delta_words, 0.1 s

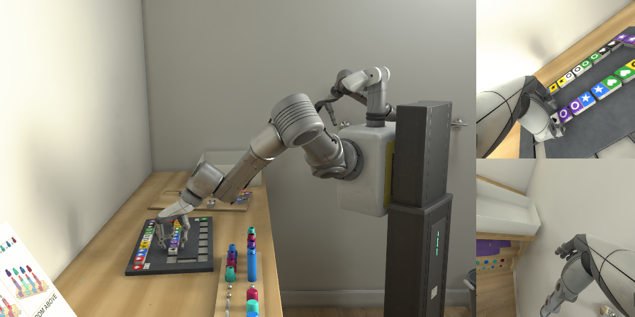R 402 288 2189, 0 100 0, -72 0 70, 104, tips 9 -10 133, 25 112 135, 7 113 135, -11 113 131. L -205 517 1264, 0 100 0, 100 0 6, 19, tips 15 -26 134, 16 -76 135, 7 -46 79, -11 -44 71. Base. Camera 1349, 0 20 98, 100 2 0

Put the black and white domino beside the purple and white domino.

R right 0 L up 11 close 1t500501501i500500500m500499501r500500501 B500500500
